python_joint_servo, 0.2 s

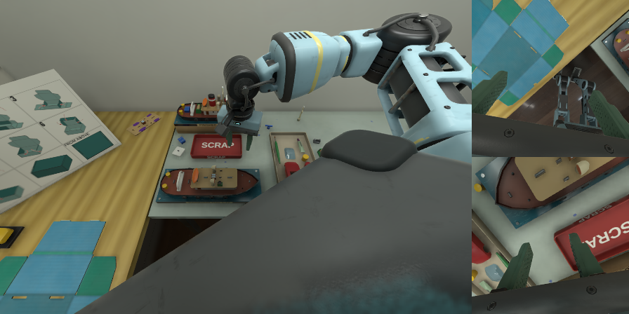R joints 126 51 -104 119 -87 81 -64, 437 -222 134, 0 1 -100, 75 66 0, 50. L joints 12 137 35 107 137 -89 37, 399 297 402, 0 0 -100, 0 -100 0, 110. Torso joints 419. Base. Head -32 54. Camera 169 -39 517, 49 -31 -81, -54 -84 0
right.servo_j([2.197, 0.883, -1.824, 2.070, -1.515, 1.415, -1.119])
right.gripper.move(0.050)
left.servo_j([0.212, 2.383, 0.619, 1.873, 2.398, -1.550, 0.651])
left.gripper.move(0.110)
torso.move(0.419)
base.move(0.000, 0.000, 0.000)
head.move(-0.566, 0.950)

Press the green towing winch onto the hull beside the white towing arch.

right.servo_j([2.238, 1.051, -1.887, 2.081, -1.529, 1.414, -1.051])
left.servo_j([0.218, 2.384, 0.621, 1.869, 2.400, -1.557, 0.651])
torso.move(0.417)
